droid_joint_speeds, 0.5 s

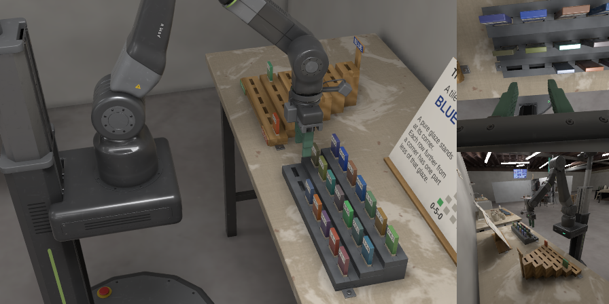R joints 5 31 101 0 48 -5, 466 -98 960, 0 1 -100, 1 -100 -1, 45. Torso joints 487. Base. Camera 88 -1206 1802, 14 79 -59, 98 -20 -3

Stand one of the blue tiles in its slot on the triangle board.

[0.26, 0.18, -0.06, 0.00, -0.13, -0.26, 0.59, 0.000, 0.000, 0.000, 0.000]
